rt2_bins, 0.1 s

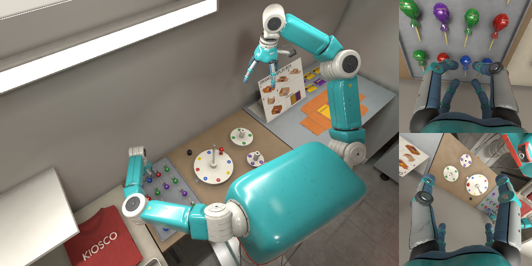R 402 -116 618, 0 0 -100, 0 100 0, 126, tips 0 -73 123, 72 0 123, 0 72 123, -72 0 123. L 514 440 85, 0 0 -100, -88 47 1, 38, tips 0 26 124, 26 0 124, 0 -26 123, -26 0 123. Base. Camera -134 410 1163, 56 -26 -79, -45 -89 -3

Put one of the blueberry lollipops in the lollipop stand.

0 128 128 128 128 128 128 0 128 128 128 128 128 128 128 128 128 128 128 128 128 128 128 128 128 128 179 128 128 128 128 128 128 128 128 128 128 128 128 128 128 128
